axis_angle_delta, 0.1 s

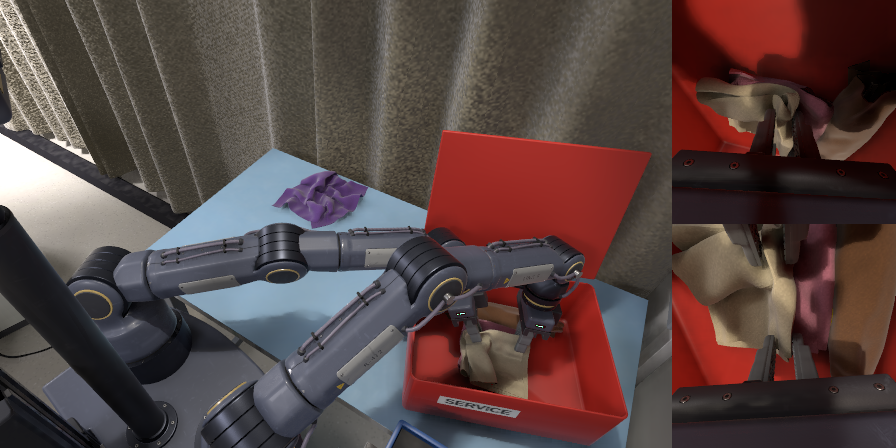R 572 -440 48, -19 -9 -98, 88 43 -21, 18. L 531 -358 51, 3 -50 -86, 89 41 -21, 18. Base. Camera -22 -437 868, 53 45 -72, 65 -76 0

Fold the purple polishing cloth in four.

right position: 0.2 0.1 0.1; rotation: -0.01 -1.00 -0.01 0.9
left position: 0.2 0.1 0.2; rotation: 0.35 -0.94 0.00 0.8
base: 0.0 0.0 0.0
